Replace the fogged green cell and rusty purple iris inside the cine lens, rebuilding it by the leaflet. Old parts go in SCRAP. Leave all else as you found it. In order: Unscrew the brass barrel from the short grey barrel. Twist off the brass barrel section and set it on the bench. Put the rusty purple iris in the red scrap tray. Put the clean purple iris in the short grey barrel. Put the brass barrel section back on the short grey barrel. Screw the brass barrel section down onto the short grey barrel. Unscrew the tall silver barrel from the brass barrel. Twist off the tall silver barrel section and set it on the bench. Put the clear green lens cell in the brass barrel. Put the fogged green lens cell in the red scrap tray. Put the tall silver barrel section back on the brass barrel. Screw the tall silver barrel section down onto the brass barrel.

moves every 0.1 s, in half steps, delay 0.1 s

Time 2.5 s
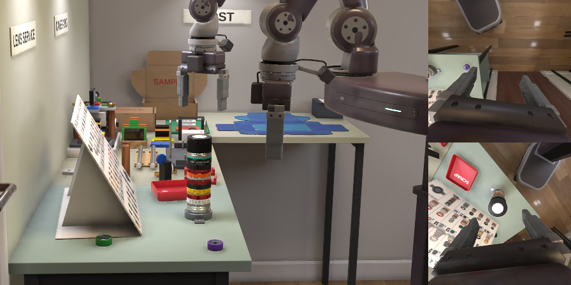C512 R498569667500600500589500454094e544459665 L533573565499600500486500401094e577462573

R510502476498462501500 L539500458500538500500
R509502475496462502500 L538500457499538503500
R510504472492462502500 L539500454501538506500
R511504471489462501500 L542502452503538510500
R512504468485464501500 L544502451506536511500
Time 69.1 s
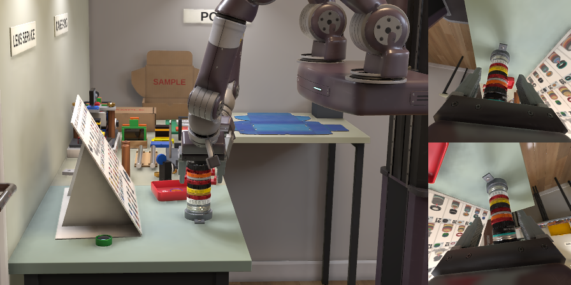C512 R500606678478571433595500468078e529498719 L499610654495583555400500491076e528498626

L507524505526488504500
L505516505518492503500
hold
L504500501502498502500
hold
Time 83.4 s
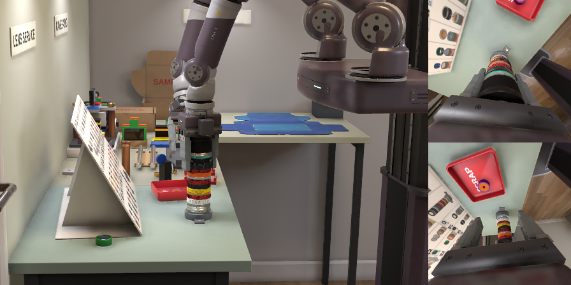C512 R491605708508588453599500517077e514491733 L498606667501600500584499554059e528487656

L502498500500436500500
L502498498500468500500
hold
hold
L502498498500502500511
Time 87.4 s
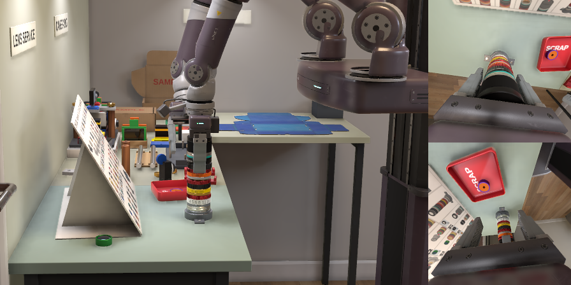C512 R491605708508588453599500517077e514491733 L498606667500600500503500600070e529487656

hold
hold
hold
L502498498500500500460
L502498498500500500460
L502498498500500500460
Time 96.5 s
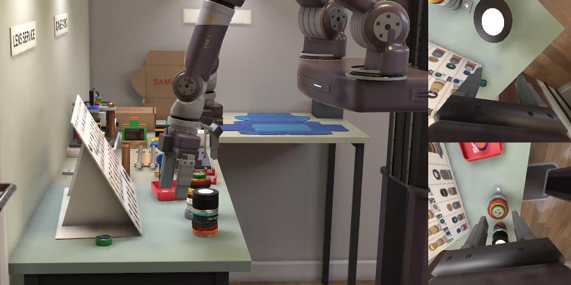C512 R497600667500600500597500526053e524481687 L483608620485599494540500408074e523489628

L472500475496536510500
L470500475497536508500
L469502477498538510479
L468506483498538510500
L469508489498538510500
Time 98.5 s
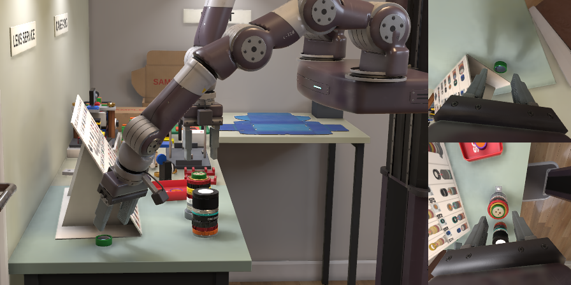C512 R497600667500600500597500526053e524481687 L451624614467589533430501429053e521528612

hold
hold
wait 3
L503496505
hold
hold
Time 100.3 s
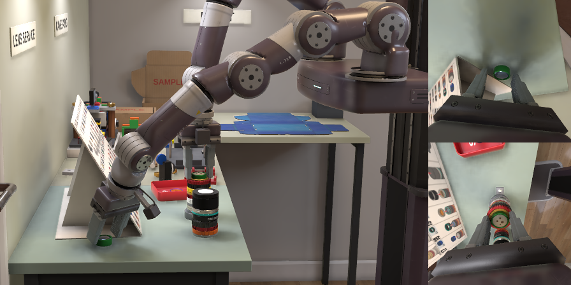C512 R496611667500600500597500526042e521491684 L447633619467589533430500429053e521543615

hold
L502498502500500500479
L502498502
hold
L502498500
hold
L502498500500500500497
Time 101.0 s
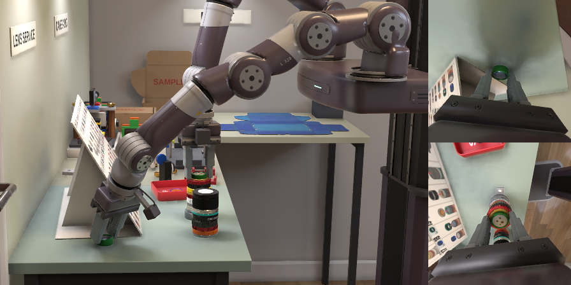C512 R496611667500600500597500526042e520491684 L446634619467589533430500429035e521543615

L502498502500500500497
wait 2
R504500503
R502498502500500500460
R502498502500500500460 L504498501
R502498502498500500465
hold
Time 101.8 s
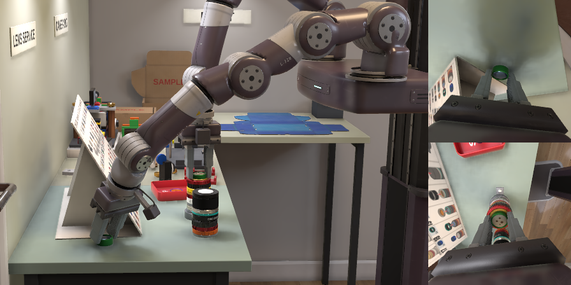C512 R496611667500600500597500526035e521490684 L446634619467589533430500429035e521543615

hold
hold
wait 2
R502490500 L506484499
R502482500 L513468494
R502476502 L536450488
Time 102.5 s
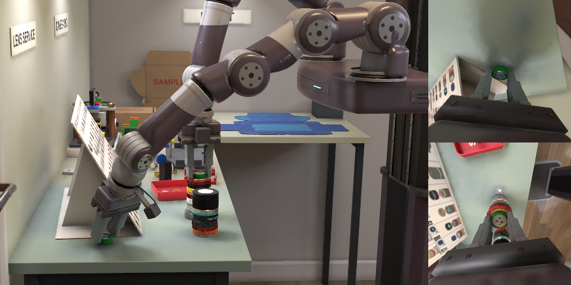C512 R496610667500600500597500526035e521490685 L447632619467589533430500429035e521542615

R504474503 L563440488500502500500
R504472503 L577434510500508500500
R501472504 L577436539500512500500
R495482517 L573440562498514498500
R490492535 L569444572500516498500
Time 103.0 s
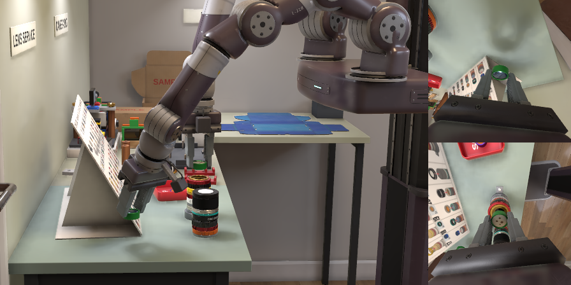C512 R496604667500600499597501526035e522485686 L463617621468588534427499432035e525516614

R482500564 L568450580500518498500
R472500587 L568458584500520498500
R466498600 L565466589500520498500
R467498606502500500500 L564472593502520498500
R466500608 L564476595502522498500
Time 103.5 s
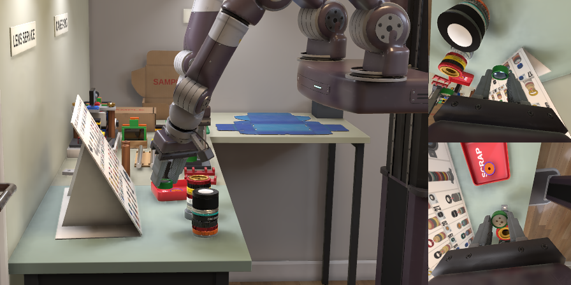C512 R490604687500600499597500526035e517483697 L479606642474589538417499444035e533499624

R467506606 L564478593500522500500
R468526598 L562478591500520500500
R472548589 L557478586502520498500
R476570573 L544484566502516498500
R481578558 L528488543502510498500
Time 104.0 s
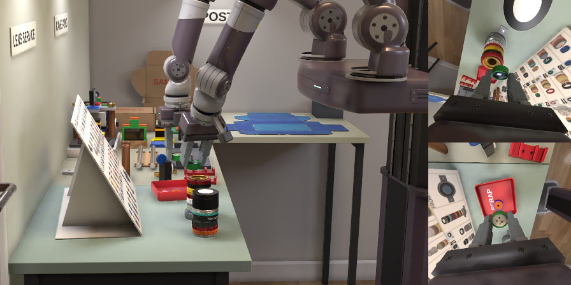C512 R481611712501600500597499526035e509488715 L494601665481589542409499460035e542491637

R488566539 L515494521
R494542523
R498520510 L504498499500502500500
hold
hold
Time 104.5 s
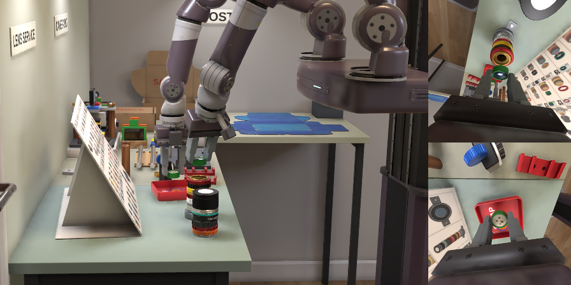C512 R479624720500600500597500526035e504501721 L497600668483589543407500463035e544490639

L502498500
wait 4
L502498498
hold
hold
L502498498
hold
R502500498 L502500498
R502508498 L502512500
R503520496 L504526501
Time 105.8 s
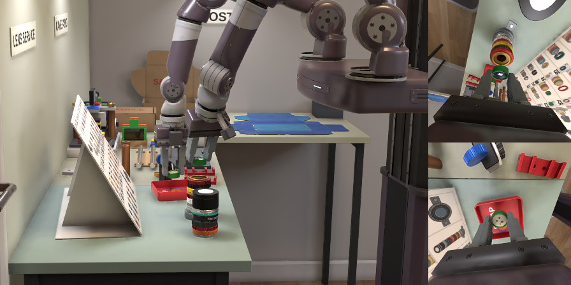C512 R479624720500600500597500526035e504501721 L497600668483589543407500463035e543490639

R503536496500498500500 L504538501
R502544498 L502542500
R502538498 L502532500
R502522500 L502518500
R502508500
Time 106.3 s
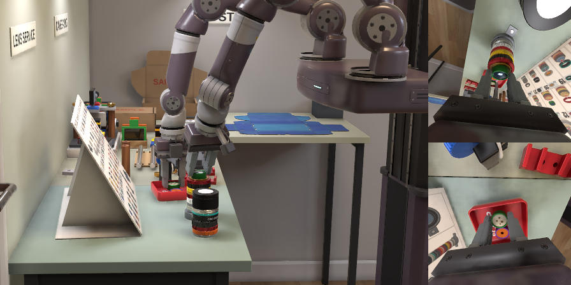C512 R479633719501600500596499527035e502509721 L497609668483589543407501463035e541497640

hold
hold
R502500500500500500511
L502500498500500502508
hold
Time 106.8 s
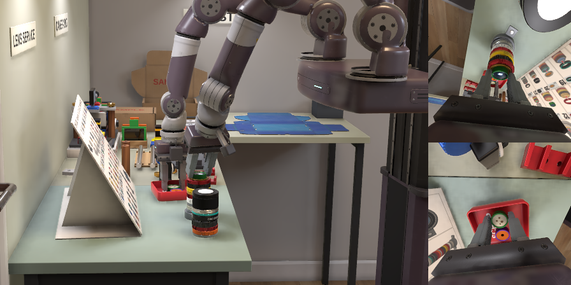C512 R479634719500600500596500527046e502511721 L497610668483589543407500463035e541498640

hold
hold
R502496498
R500484498
R502468498498500500500 L502496500
R507446495494502499500 L502490502
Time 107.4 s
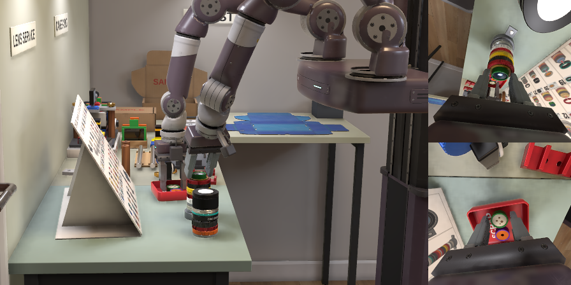C512 R479633719500600500596500527046e502510721 L497610668482589543407500463043e542498640

R511434492488502496500 L501482504
R521436483479504495500 L501478504
R530444475469506491500 L501480504
R531448469463508492500 L502488502
R532450467461508492532 L502494500500500500483
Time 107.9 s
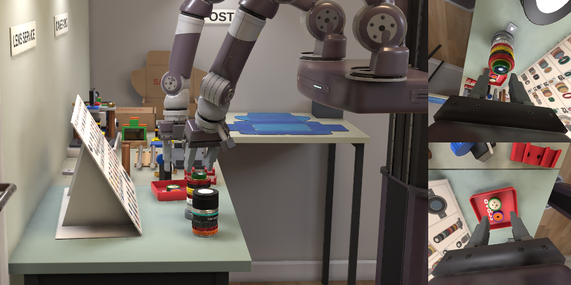C512 R483619716503599486597500524046e506497725 L497606669482589543407499463043e543495640

R531450469461508492500
R529452470463508492500
R522462477470506495500 L502506500
R515474484480504497500 L502512500
R509486491 L502516498
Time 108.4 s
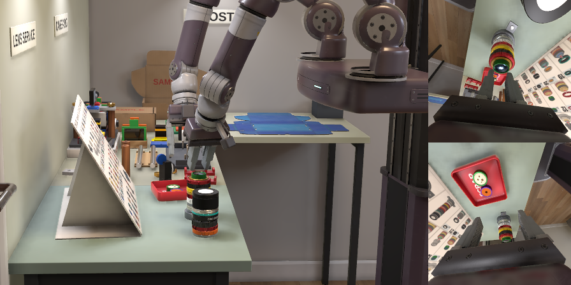C512 R490607709507590456599500517078e511491732 L497606669482589543407500463026e542495640

L502518498
L502522498
L502526498
L502528498
hold
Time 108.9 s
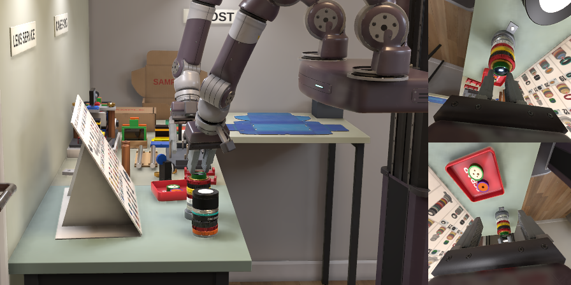C512 R491605708507588453599500516078e512490733 L497608670482588544407500463026e542497640

hold
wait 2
R494500497
R492500497
hold
hold
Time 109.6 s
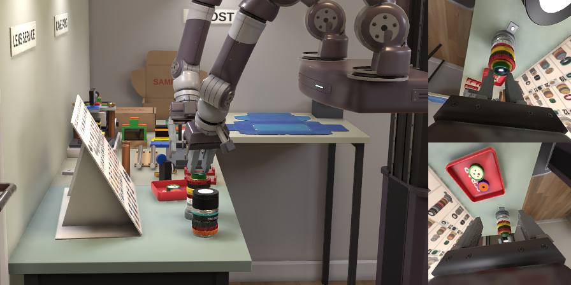C512 R491605708508588453599500516078e512491733 L497608670482588544407500463026e542497640

hold
L502514498
L503498496498498500500
L502478490496494499500
L503462480492488499500
L507472469486478496500
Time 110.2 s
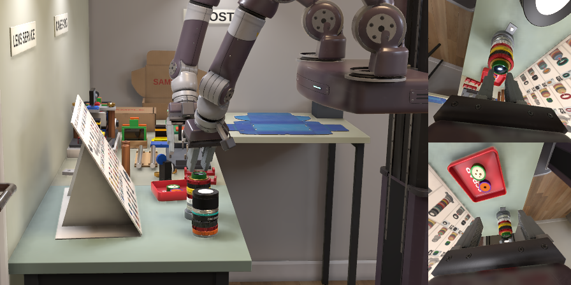C512 R490606708508588453599500516078e512491733 L496605668482589542408500460026e543495640

L509492457483470491500
L508506453484468489500
L506510450484468489540
L506510450484468487540
L508508451484466487534
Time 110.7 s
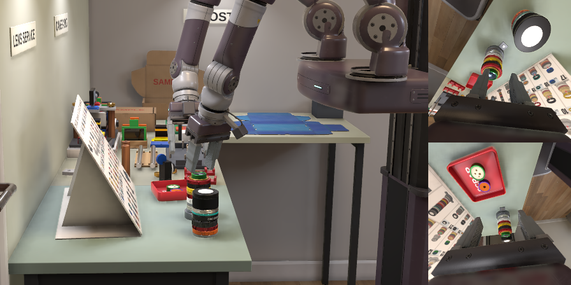C512 R490605708508588453599500516078e512490733 L498604657481595524422500437059e541488640

L510508451486466488500
L512508451486468486500
L512508453488468484500
L509508455488470484500
L508508461490474486500
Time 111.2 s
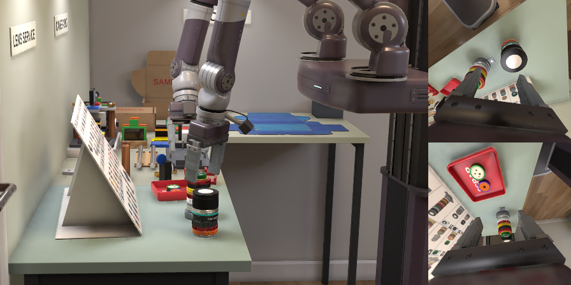C512 R490605708508588453599500516078e512490733 L500606645490599508444501417078e529483639

L509506469494478489500
L508504473495478491500
L508502475495482493500
L507502479495486493500
L504500486497492495500
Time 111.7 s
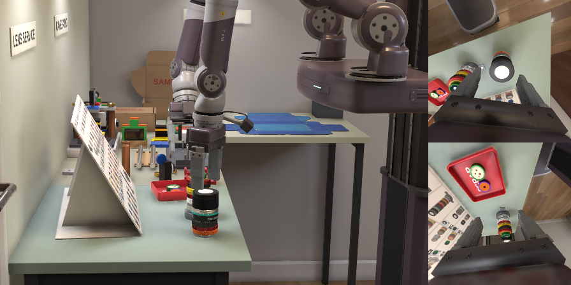C512 R490605708508588453599500516078e512490733 L502608637498600501460501408078e521483636

hold
hold
hold
hold
L500508500500496500500
L500520500500490500491
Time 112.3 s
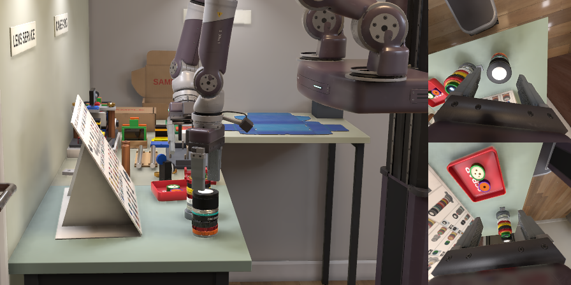C512 R490605708508588453599500516078e512490733 L502608636500600500462500407078e521483636

L502536500500482500500
L500550500500474502500
L502560500500470502500
L502562500500468500500
L502560500500470500500
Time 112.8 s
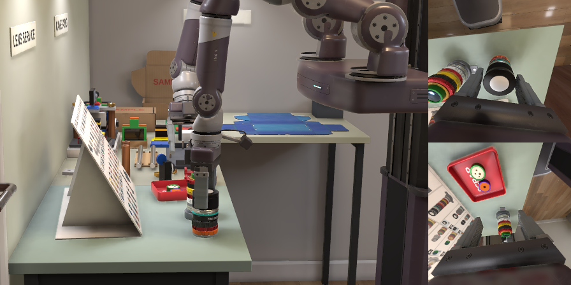C512 R490605708508588453599500516078e512490733 L502620636500600500482500402069e517493636

L502554498500472502500
L502540498500478502500
L502524500500482502500
L502510500500468500500
L502502500500446500500
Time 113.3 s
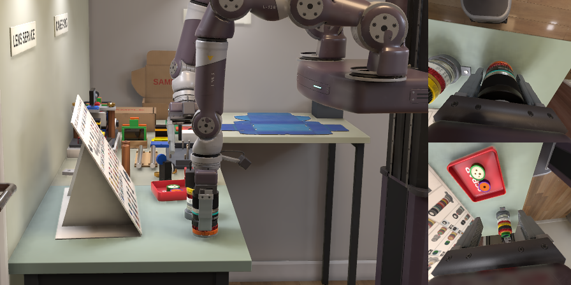C512 R490605708508588453599500516078e512490733 L502631636500600500504500400069e514505636

L502498498500420500500
L500498498500404502500
L502498498500398500500
L502498500500398500500
L502498500500398500500
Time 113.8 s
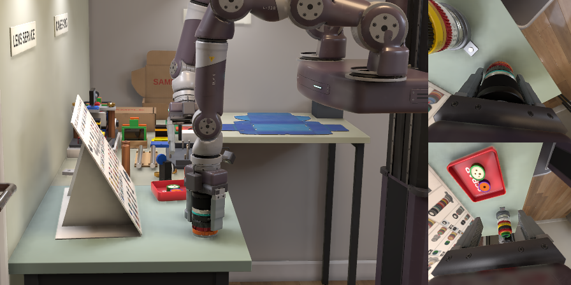C512 R490606708508588453599500516078e512490733 L502631636500600500573500432069e514505636

L500498500500400500500
L500498500500410500500
L502498500500428500500
L502498500500460500500
L502498498498486500500
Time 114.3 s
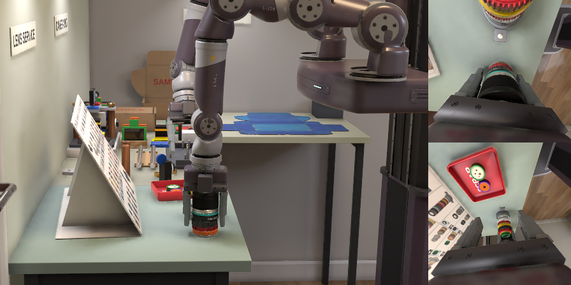C512 R490606708508588453599500516078e512490733 L502631636500600501600500503069e514505636

hold
hold
L502500500
L502500500500500502460
L502498500500500502460
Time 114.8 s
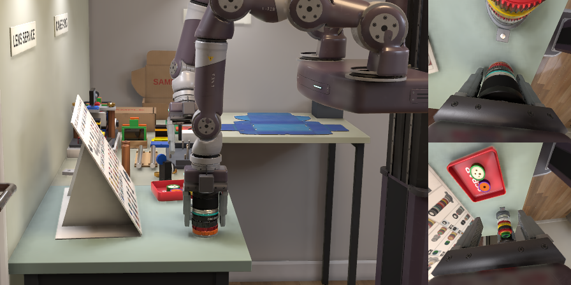C512 R490606708508588453599500516078e512490733 L502631636500600500600500505069e514505636

L502498498500500500460
L502498498500500500490
L502498498500500500490
L502498500500500500490
hold
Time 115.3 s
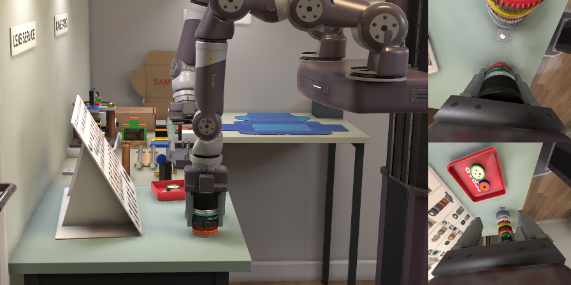C512 R490606708508588453599500516078e512490733 L502631636500600500600500505059e514505636

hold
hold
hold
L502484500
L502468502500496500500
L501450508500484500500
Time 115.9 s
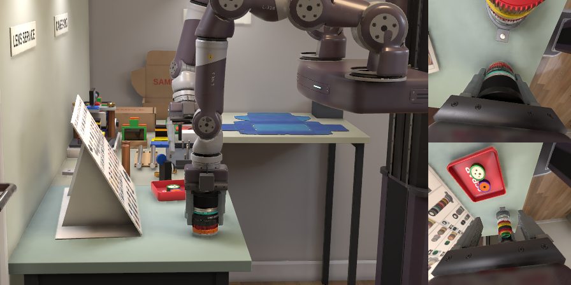C512 R490606708508588453599500516078e512490733 L502630636500600500600500506059e514504636

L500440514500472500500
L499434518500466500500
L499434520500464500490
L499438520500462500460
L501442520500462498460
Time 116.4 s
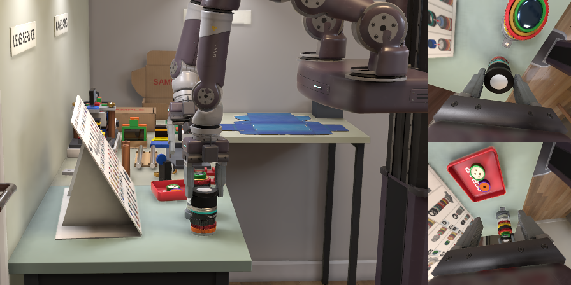C512 R490606708508588453599500516078e512490733 L501614641499600500595501532058e518490639

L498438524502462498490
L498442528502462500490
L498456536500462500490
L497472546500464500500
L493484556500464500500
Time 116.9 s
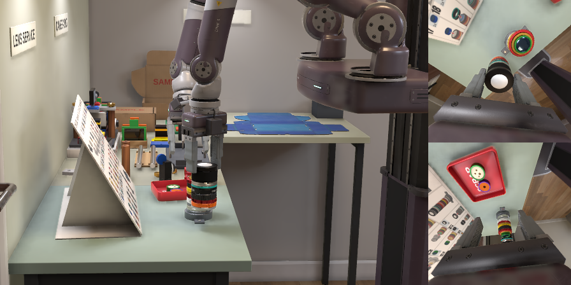C512 R490606708508588453599500516078e512490733 L500601648500600500578500562058e524479644

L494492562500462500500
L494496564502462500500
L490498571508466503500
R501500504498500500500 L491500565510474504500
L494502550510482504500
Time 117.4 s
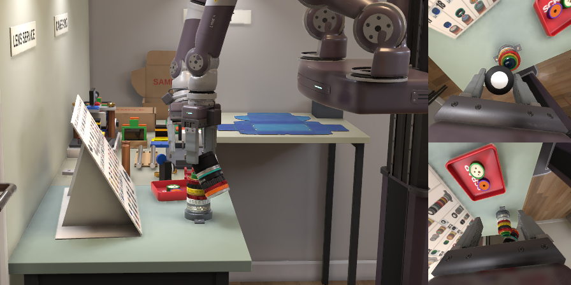C512 R490605707508588453599500516078e512490733 L499600661502600496555503584058e526479655

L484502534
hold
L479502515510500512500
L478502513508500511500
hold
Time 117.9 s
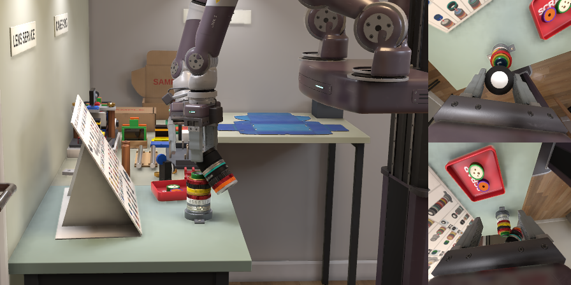C512 R491605707508588452599500516078e511491733 L501600665505600497549500587058e526480658

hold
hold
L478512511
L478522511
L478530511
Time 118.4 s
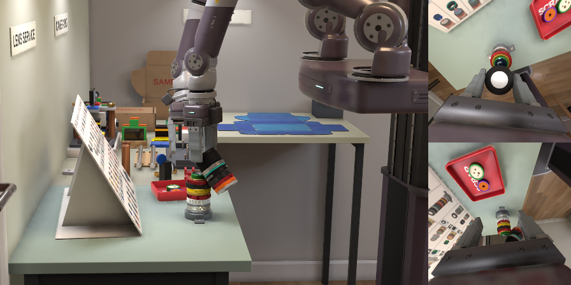C512 R491605707508588452599500516078e511491733 L500600665505600497549500587058e526480658

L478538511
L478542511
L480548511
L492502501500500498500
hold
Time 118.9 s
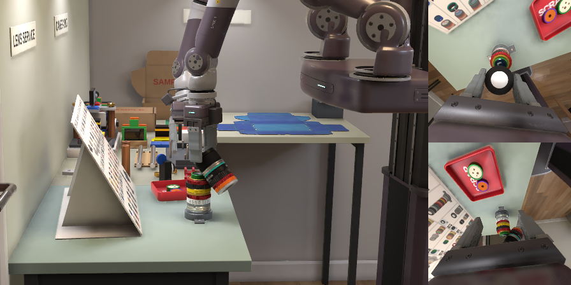C512 R491605707507588452599501516078e511491733 L500600665504600496549501587058e525481658

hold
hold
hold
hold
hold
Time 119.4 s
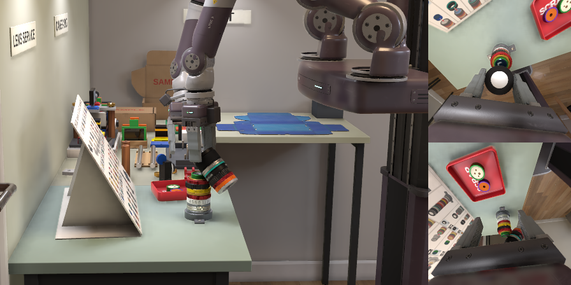C512 R490605708508588452599500516078e511491733 L500600665506600495549501587058e526481658

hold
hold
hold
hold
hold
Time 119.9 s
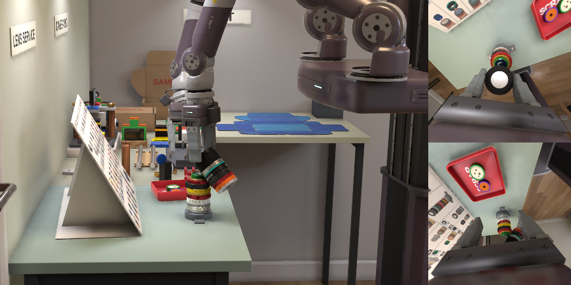C512 R490605708508588452599500516078e511491733 L500600665507600495549501587058e526481658

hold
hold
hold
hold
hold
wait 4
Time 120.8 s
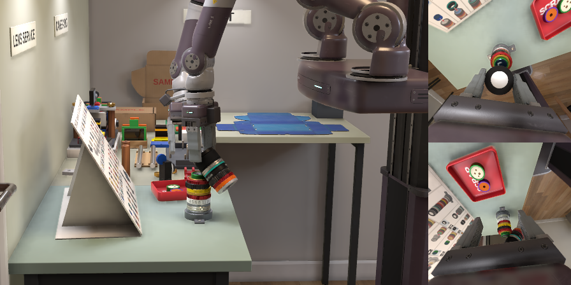C512 R490606708508588452599500516078e511491733 L500600665507600495549501587058e526481658

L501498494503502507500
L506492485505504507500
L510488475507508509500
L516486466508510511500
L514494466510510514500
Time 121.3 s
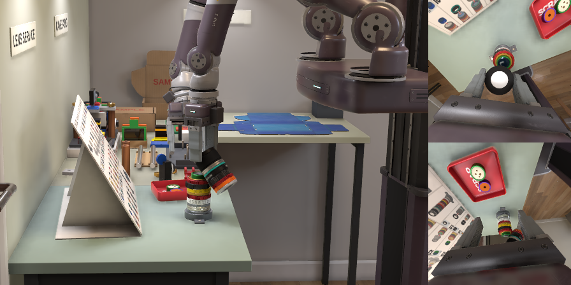C512 R490606708508587452599500516078e512491733 L500599662501600499553501585058e527478655

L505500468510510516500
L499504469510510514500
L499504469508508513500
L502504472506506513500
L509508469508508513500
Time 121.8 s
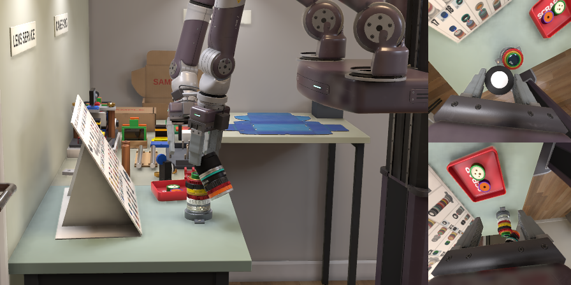C512 R490606708508587452599500516078e512491733 L500599655487599508559501581058e528476647

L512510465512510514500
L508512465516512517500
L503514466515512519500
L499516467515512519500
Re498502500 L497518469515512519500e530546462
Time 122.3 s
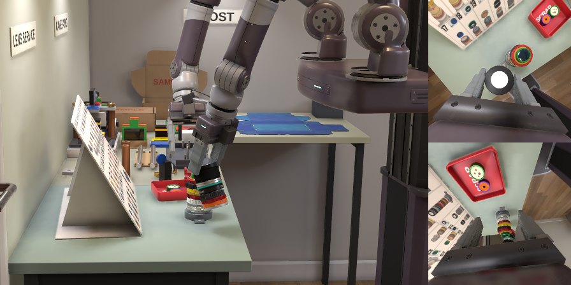C512 R490606708508588452599500516078e512491733 L500603647473594522566501575058e547486635

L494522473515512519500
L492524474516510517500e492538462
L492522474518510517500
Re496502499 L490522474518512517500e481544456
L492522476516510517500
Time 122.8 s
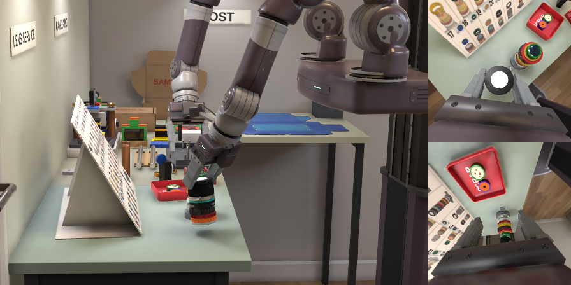C512 R490606708508588452599500516078e511491733 L497609640461583540573501569058e551498625

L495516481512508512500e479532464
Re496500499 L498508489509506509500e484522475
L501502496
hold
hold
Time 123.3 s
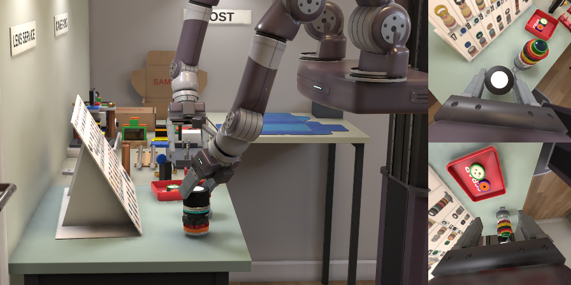C512 R490606707508588452599500516078e511490733 L495612636457576549576502565058e547505618

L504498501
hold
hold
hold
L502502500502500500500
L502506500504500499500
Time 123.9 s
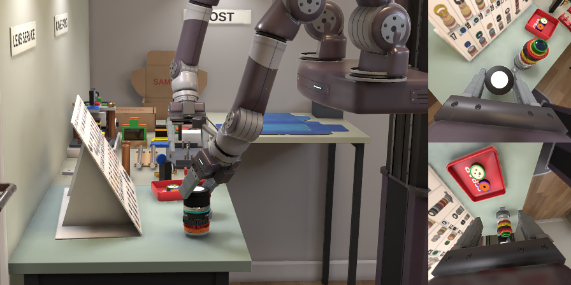C512 R490606708508588452599500516078e511490733 L495612637457576549576502565058e548505618

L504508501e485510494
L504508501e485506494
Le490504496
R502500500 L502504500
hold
